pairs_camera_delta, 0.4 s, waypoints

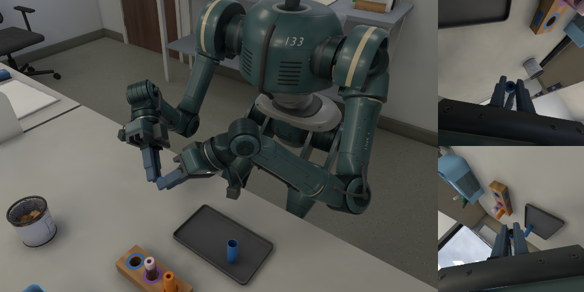R -146 68 745, 20 93 -31, 40 21 89, 10. L -115 83 727, -79 47 39, -47 -6 -88, 19. Base. Camera 1377, 0 -79 -61

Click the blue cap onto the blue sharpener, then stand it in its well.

R: position x=+0 y=+1 z=-1 rotation rx=+0.0 ry=+0.1 rz=+0.0 grip=+16 | L: position x=+0 y=+0 z=+1 rotation rx=+0.0 ry=+0.1 rz=+0.0 grip=-19 | base forward=+0 left=+0 turn_left=+0.0
